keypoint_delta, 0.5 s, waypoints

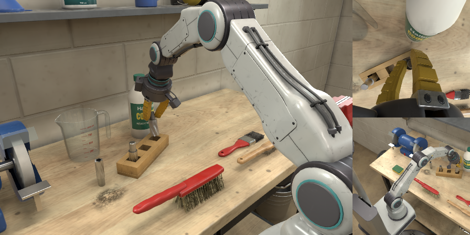R -88 359 861, -22 90 38, 53 -21 82, 20. Camera 480, 0 40 92, 100 1 0

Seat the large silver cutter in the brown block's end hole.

R502513499499493516492495503
